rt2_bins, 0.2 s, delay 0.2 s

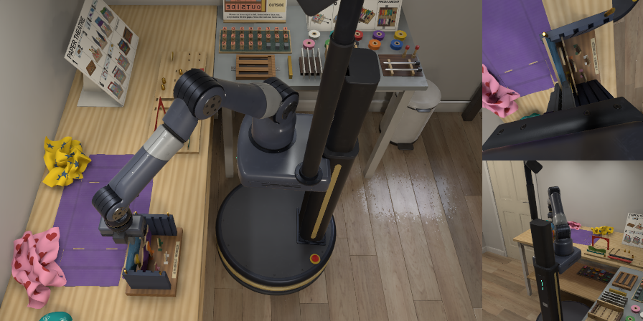R 455 425 179, 1 0 -100, -100 -5 -1, 3. Base. Camera 104 876 1293, 4 -56 -83, -100 -7 0

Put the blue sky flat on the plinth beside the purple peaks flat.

0 128 128 122 128 128 128 255 128 128 128
